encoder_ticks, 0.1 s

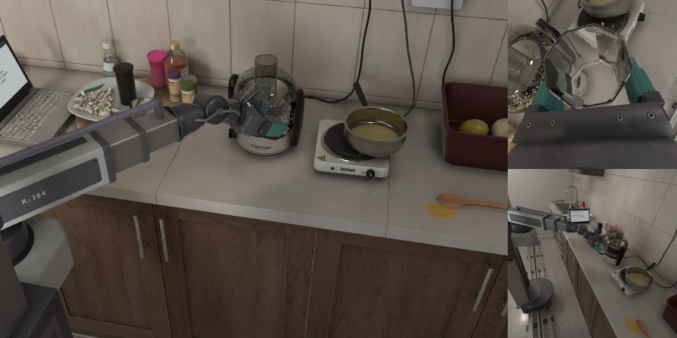R joints 40 64 64 -18 -28 -152, 560 -465 1098, 58 -68 -44, -79 -60 -13, 78. Torso joints 709. Base. Camera -596 -655 1892, 76 15 -63, 20 -98 0
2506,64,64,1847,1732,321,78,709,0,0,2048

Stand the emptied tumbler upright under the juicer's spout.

2475,42,42,1826,1729,284,68,709,0,0,2048
